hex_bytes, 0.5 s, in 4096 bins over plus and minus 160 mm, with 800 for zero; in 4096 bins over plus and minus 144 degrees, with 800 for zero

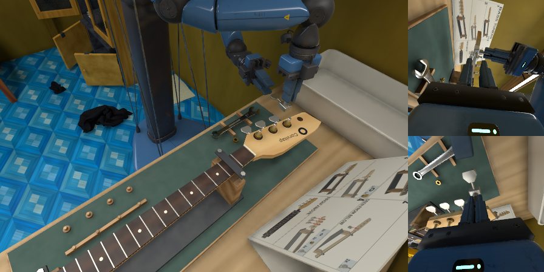R 268 433 499, 6 99 -14, 92 0 39, 7. L 231 470 581, 38 0 -93, 0 -100 0, 20. Base. Camera 605, 4 78 62, 100 -6 0

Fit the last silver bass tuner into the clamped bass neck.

800800800800800800FFF800800903800800800CA4800800800
